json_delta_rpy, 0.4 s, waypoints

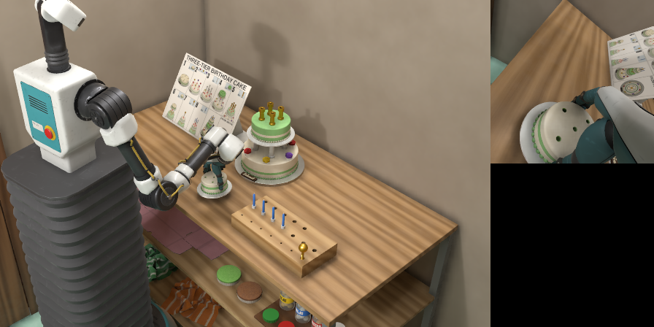R 421 -211 64, 0 0 -100, 35 94 0, 83, tips 15 -2 125, 23 97 126, 7 95 125, -10 42 56, -22 41 52. Base. Camera -1005 -1460 1443, 65 50 -57, 61 -79 0

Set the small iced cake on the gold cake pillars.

{"arm": {"position": {"x": 0.2, "y": 0.2, "z": 5.8}, "rotation": {"roll": 0.1, "pitch": 0.0, "yaw": 0.0}, "grip": 0.69, "thumb": {"thumb_x": -0.1, "thumb_y": 8.4, "thumb_z": 1.8}, "index": {"index_x": 0.1, "index_y": -5.2, "index_z": 0.9}, "middle": {"middle_x": -0.6, "middle_y": -5.1, "middle_z": 0.0}, "ring": {"ring_x": -0.1, "ring_y": -0.2, "ring_z": 0.2}, "little": {"little_x": 0.0, "little_y": 0.9, "little_z": -0.8}}, "base": {"forward": -0.2, "left": -0.1, "turn_left": 0.0}}
